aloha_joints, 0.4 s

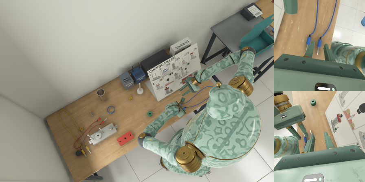R joints 37 72 -81 125 65 -25 -7, 311 -184 105, 28 64 -71, 91 -41 -1, 32. L joints 54 12 -103 98 73 -52 -3, 245 -106 36, -16 -53 -83, -96 28 0, 32. Torso joints 459. Base. Camera 116 445 1624, 28 -26 -92, -77 -64 -5
[0.951, 0.218, -1.797, 1.702, 1.266, -0.904, -0.060, 0.29, 0.642, 1.255, -1.408, 2.183, 1.134, -0.433, -0.115, 0.29, 0.459, 0.000, 0.000, 0.000]

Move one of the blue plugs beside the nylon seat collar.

[0.934, 0.199, -1.801, 1.678, 1.251, -0.897, -0.060, 0.29, 0.642, 1.254, -1.408, 2.183, 1.132, -0.434, -0.114, 0.29, 0.459, 0.000, 0.000, 0.000]
